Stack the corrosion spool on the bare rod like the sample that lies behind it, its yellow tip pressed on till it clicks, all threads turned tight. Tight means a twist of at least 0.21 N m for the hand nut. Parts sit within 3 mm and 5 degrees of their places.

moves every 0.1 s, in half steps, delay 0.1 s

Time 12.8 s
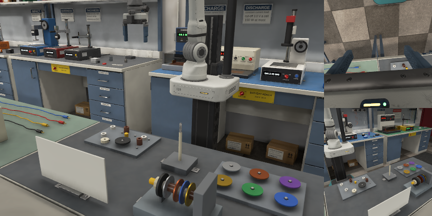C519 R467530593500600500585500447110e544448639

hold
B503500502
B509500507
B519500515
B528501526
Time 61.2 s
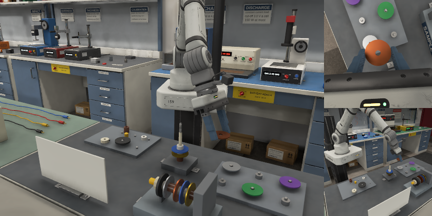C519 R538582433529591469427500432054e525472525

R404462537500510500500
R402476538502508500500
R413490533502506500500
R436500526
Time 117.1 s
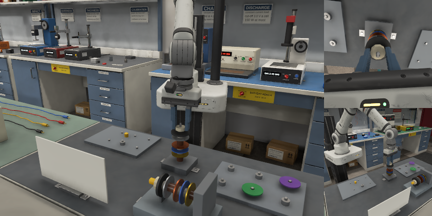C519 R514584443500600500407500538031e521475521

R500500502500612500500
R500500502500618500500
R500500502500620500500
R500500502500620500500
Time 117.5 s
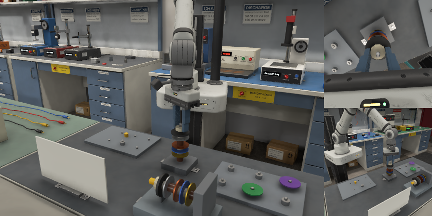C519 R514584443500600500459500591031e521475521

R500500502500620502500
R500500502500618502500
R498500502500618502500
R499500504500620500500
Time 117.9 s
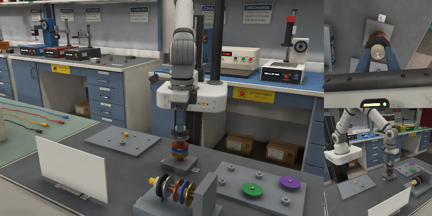C519 R514584443500600500540500592031e521475521

R501500504500620500500
R501500504500620502500
R501500504500618502500
R501500504500618502500
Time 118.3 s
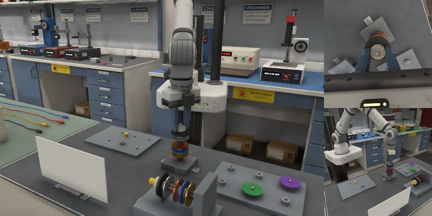C519 R514584443500600500595500532031e521475521

R501500504500620502500
R501500506500620502500
R501500506500620502500
R503500505500618502500
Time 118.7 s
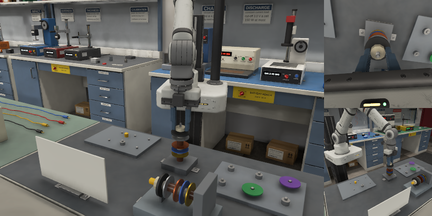C519 R514584443500600500588499452031e521475521

R503500505500618502500
R503500503502618500500
R503500503502620500500
R503500503502620500500
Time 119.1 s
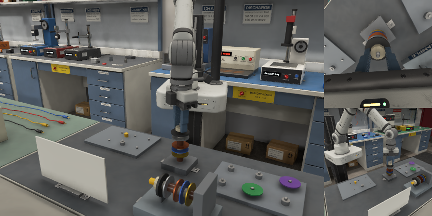C519 R513584443500600499525499403031e521475521

R503500503500620500500
R503500503500618500500
R503500503502618500500
R502500502500620500500
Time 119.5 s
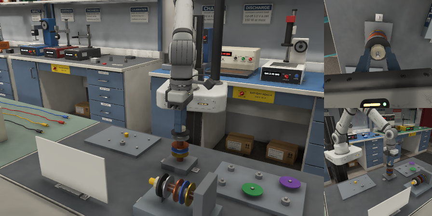C519 R513584443500600500445500416031e521475521

R502500502500620500500
R502500502500612500500
R502500502500572500500
R502500502500530500500
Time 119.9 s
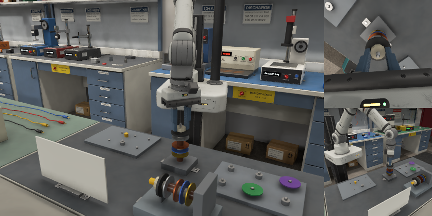C519 R514584443500600500402500480031e521475521

hold
hold
R502500502500500500512
hold
hold
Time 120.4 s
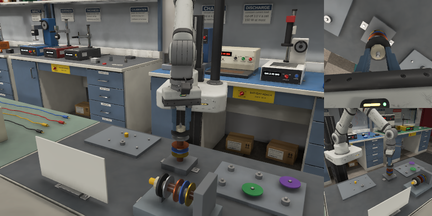C519 R514584443500600500401500486031e521475521

hold
R500498500500490500500
R500498500500452500500
R500498500500412500500
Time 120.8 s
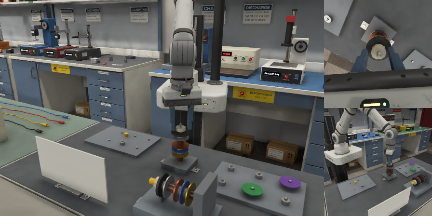C519 R514584443500600500402500481043e521475521

R500500500500388500500
R498500500502382500500
R500500500502380500500
R500500500500382500500
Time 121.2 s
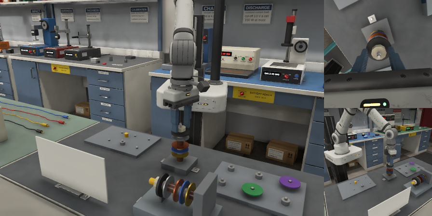C519 R514584443500600500443500418043e521475521

R500500500500382498500
R500498500500382498500
R500500500500382500500
R500500500500382500500
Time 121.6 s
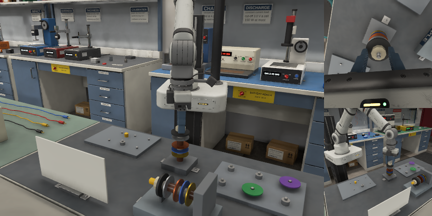C519 R514584443500600500521500402043e521475521

R500500502500380500500
R498500500502380500500
R500498500500382500500
R500500500500382500500
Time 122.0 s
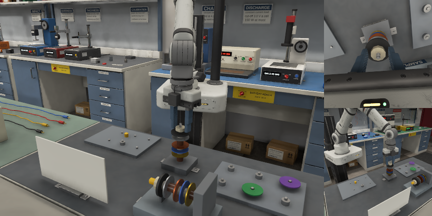C519 R514584443500600500587500450043e521475521

R500498500500382500500
R500500500502382500500
R500500500502382500500
R500500502500380500500
